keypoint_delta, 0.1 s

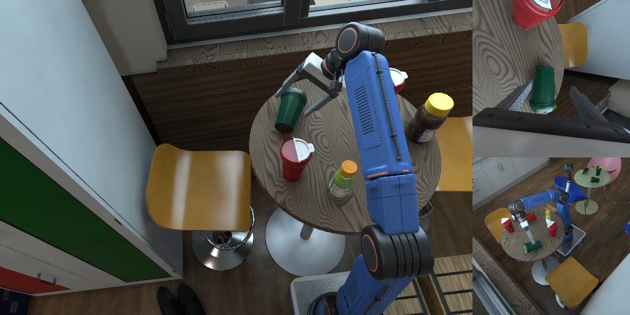R 128 778 657, -50 86 8, -81 -50 32, 100. Camera 1907, -6 86 51, 100 7 0

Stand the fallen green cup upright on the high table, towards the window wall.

R499533526516502500507513492
